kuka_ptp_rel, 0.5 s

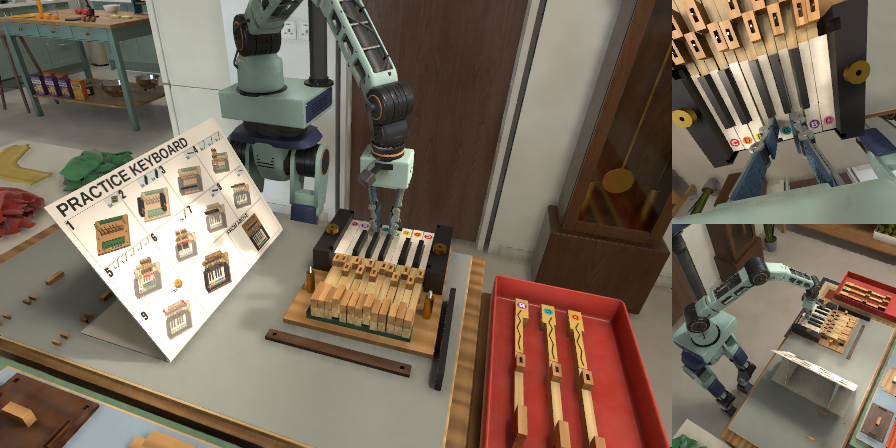R joints -50 55 4 78 1 49 49, 368 472 74, -9 1 -100, 4 -100 -1, 21. Torso joints 437. Base. Camera 1136 648 579, -79 -30 -54, -35 94 0

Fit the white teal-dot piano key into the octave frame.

PTP_REL {A1 0.08, A2 0.13, A3 0.05, A4 -0.11, A5 0.04, A6 0.07, A7 -0.08}
GRIP(36.5)
